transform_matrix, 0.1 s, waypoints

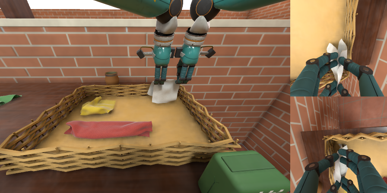R 600 -149 125, 35 1 -94, -94 -2 -35, 0, tips 0 -8 144, 12 7 145, -12 8 146. L 597 -56 124, 35 0 -94, 94 2 35, 0, tips 0 8 143, 12 -8 145, -12 -9 146. Base. Head 0 29. Camera 199 0 260, 88 0 -48, 0 -100 0
right matrix: 0.018 -0.935 0.353 0.600 -1.000 -0.016 0.007 -0.149 -0.001 -0.353 -0.936 0.125; gripper: 0.000; thumb: 0.000 -0.008 0.144; index: 0.012 0.007 0.145; middle: -0.012 0.008 0.146
left matrix: -0.015 0.936 0.350 0.597 1.000 0.016 0.001 -0.056 -0.005 0.350 -0.937 0.124; gripper: 0.000; thumb: 0.000 0.008 0.143; index: 0.012 -0.008 0.145; middle: -0.012 -0.009 0.146
base: 0.000 0.000 0.000
head: 0.000 0.499

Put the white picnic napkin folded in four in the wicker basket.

right matrix: 0.017 -0.945 0.326 0.586 -1.000 -0.014 0.011 -0.149 -0.006 -0.326 -0.945 0.116; thumb: 0.000 0.000 0.140; index: 0.012 0.001 0.143; middle: -0.012 0.001 0.143
left matrix: -0.015 0.945 0.326 0.583 1.000 0.016 -0.001 -0.055 -0.006 0.326 -0.946 0.115; thumb: 0.000 0.002 0.140; index: 0.012 -0.002 0.142; middle: -0.012 -0.002 0.143
base: 0.000 0.000 0.001
head: 0.000 0.502
